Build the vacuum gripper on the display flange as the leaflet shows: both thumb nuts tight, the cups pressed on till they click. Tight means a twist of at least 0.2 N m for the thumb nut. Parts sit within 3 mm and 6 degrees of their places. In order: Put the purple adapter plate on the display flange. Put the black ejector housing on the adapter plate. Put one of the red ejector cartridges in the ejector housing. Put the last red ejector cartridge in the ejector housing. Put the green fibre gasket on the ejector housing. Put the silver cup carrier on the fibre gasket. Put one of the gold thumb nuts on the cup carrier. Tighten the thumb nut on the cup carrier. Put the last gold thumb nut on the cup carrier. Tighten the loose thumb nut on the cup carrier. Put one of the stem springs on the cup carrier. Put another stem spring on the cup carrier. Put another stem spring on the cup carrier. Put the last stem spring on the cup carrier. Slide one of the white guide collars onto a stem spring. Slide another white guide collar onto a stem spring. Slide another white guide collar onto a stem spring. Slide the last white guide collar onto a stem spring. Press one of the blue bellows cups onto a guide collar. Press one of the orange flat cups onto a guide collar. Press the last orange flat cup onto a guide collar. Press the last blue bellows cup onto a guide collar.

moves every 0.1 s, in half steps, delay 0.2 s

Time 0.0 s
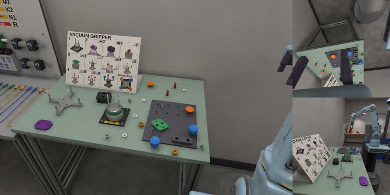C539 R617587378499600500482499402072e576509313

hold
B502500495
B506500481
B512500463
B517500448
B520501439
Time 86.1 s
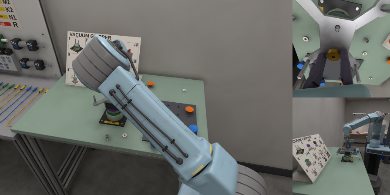C539 R471634416499600500468500595031e480552341

R491500489500390498500
R495500488500388500500
R499500486500388500500
R501500484500388500500
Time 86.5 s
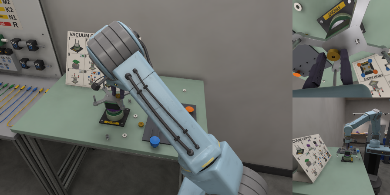C539 R469633414499600500408499539031e488545344

R503500486500390500500
R507500487502388500500e533482509
R511500489502390500500
R511500489500390500500
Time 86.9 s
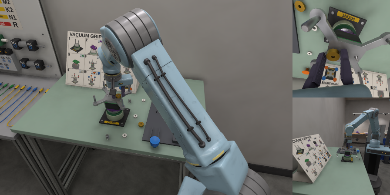C539 R469633411498600499410498456031e497540347

R514500495500390500500
R514500497500390500500
R514500499502390500500
R516500503502388500500
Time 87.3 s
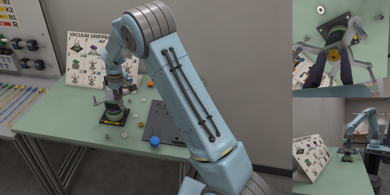C539 R471633409499600498463498407031e505536351

R514500505500388500500
R513502509500390500500
R509502511500394500500
R507500509500414500500
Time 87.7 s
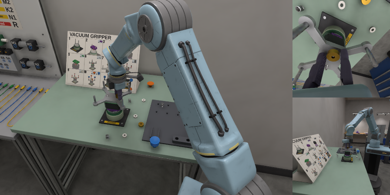C539 R475633410500600499555499416031e513535355

R503500508500438500481
R498500504500466500500
R494500502
hold
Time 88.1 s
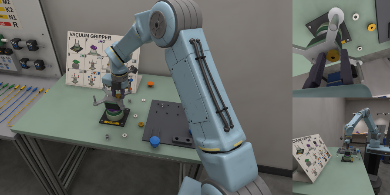C539 R476633412500600499594499467031e519536360

hold
hold
hold
R502500498500524500500
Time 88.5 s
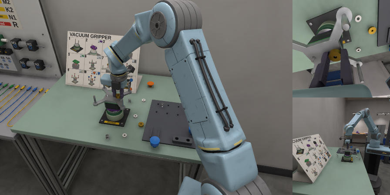C539 R475633412500600499596500472022e519537361

R500500494500552500500
R497500492500582500500e470494478
R495500490500602500500
R493500493500612500500
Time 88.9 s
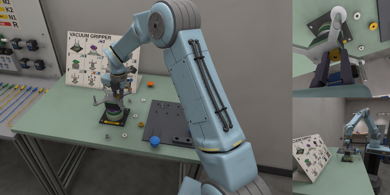C539 R475633412500600499589499455022e518536359

R492498495498614500500
R490498497498614500500
R490498499500612500500
R490498501500610500500
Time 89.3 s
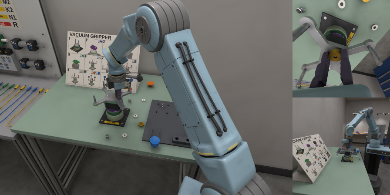C539 R473634410499600498530499405022e510536354

R490498503498614500500
R491498507498612500500
R493498509498610500500e456518479
R493498511498614500500
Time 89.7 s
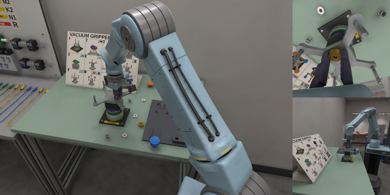C539 R471634410499600499448498415022e503537350

R495498510500612500500
R497498512500612500500
R501498512500608500500
R503498512500612502500
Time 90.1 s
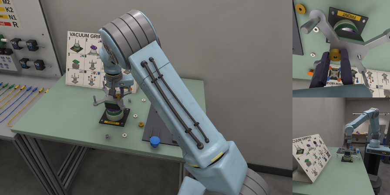C539 R470634412499600499401498483022e493541346

R505498510500612502500
R507498509500614502500
R509498507500610500500
R510498505500610500500e463534485
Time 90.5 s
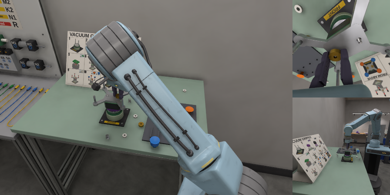C539 R470634414499600500421499562022e486547342

R510498503500610502500e463536485
R512498501500612502500e465538485
R512498497500612500500e465538485
R510496495500612500500e467540485
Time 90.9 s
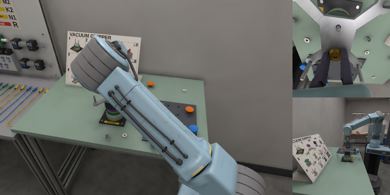C539 R472634416500600501493499600022e478554339

R509496493500608500500e469540484
R505496494500586500500e475534488
R504496494500562500500
R502496496500534500500
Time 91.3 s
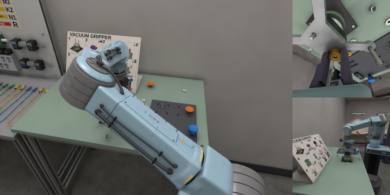C539 R474634415500600500571500571022e470563336

hold
hold
R502496500500500500514
R506496502500496500509
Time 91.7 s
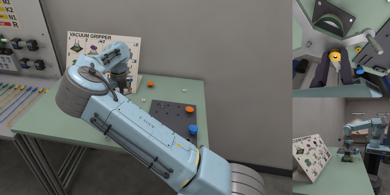C539 R475634414501600500588499547022e468566335

R504496504500476500500
R498502506500450500500
R493502509500420500500
R491500509500398500500
